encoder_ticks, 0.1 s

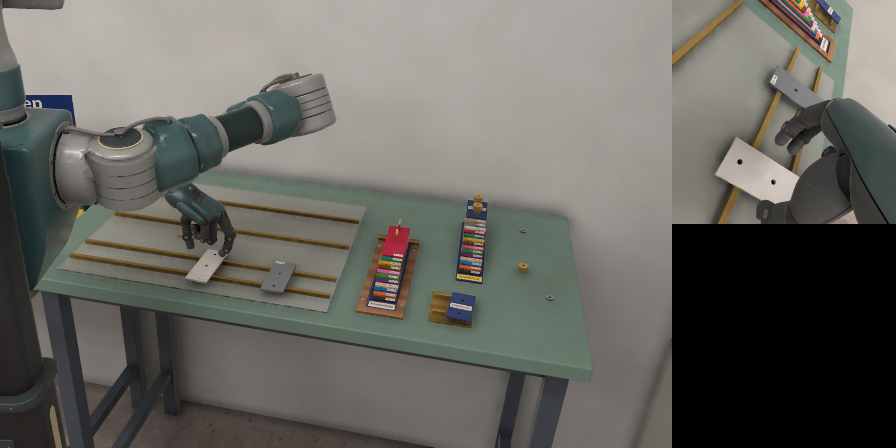R joints 99 48 -120 132 -97 106 7, 340 -222 51, 0 -1 -100, -21 -98 1, 54, tips 15 12 125, 24 82 126, 6 81 126, -10 40 66, -21 39 59. Torso joints 683. Base. Camera -862 -474 768, 88 0 -48, 2 -100 4
3175,2595,680,3551,940,3252,2122,54,15,12,125,24,82,126,6,81,126,-10,40,66,-21,39,59,683,0,0,2048

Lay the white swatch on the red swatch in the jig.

3154,2589,669,3543,918,3244,2134,55,15,12,125,24,82,126,6,81,126,-10,40,65,-21,39,59,683,0,0,2048
